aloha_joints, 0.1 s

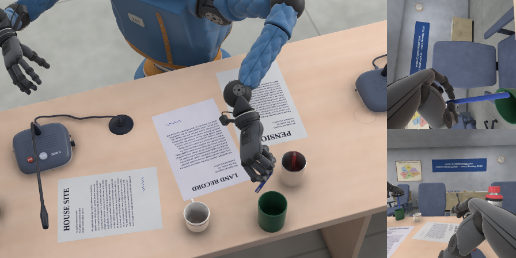R joints 74 32 -28 102 -96 65 -152, 615 -80 232, -7 74 -67, 83 42 37, 96, tips 17 -13 122, 29 106 124, 6 107 125, -18 107 121. L joints -3 128 4 92 -127 51 -139, 614 660 234, 3 76 -65, -96 -17 -23, 0, tips 17 -33 107, 25 -55 109, 6 -45 63, -14 -42 57. Torso joints 172. Camera 1421 986 1602, -49 -34 -80, -50 86 -5
[-0.049, 2.232, 0.078, 1.600, -2.209, 0.893, -2.431, 0.00, 0.017, -0.033, 0.107, 0.025, -0.055, 0.109, 0.006, -0.045, 0.063, -0.014, -0.042, 0.057, 1.300, 0.565, -0.489, 1.772, -1.667, 1.130, -2.646, 1.00, 0.017, -0.013, 0.122, 0.029, 0.106, 0.124, 0.006, 0.107, 0.125, -0.018, 0.107, 0.121, 0.172]

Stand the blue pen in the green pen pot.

[-0.068, 2.219, 0.046, 1.521, -2.275, 0.825, -2.462, 0.00, 0.018, -0.042, 0.104, 0.024, -0.046, 0.104, 0.006, -0.045, 0.063, -0.013, -0.042, 0.056, 1.298, 0.564, -0.490, 1.771, -1.667, 1.129, -2.648, 1.00, 0.017, -0.013, 0.122, 0.029, 0.106, 0.124, 0.006, 0.107, 0.125, -0.018, 0.107, 0.121, 0.173]
